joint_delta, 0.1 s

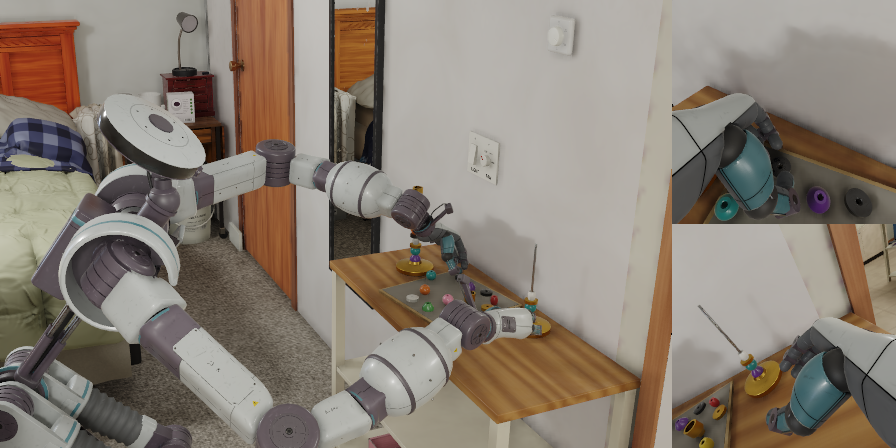R joints 87 38 -41 89 68 -43 61, 942 -107 899, 14 85 -50, 99 -16 -1, 59, tips 22 19 153, 30 98 155, 6 98 154. L joints 129 49 -101 91 54 -68 126, 944 302 852, 38 -34 -86, -47 -87 13, 21, tips 24 -29 134, 25 -87 135, 8 -54 93. Torso joints 289. Base. Camera 370 -1829 1787, 10 93 -34, 99 -10 0

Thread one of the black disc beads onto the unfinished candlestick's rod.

R500500500501501500500500t500500500i500500500m500501500 L492496487497487515516500t500499500i500501500m500500500 B500500500
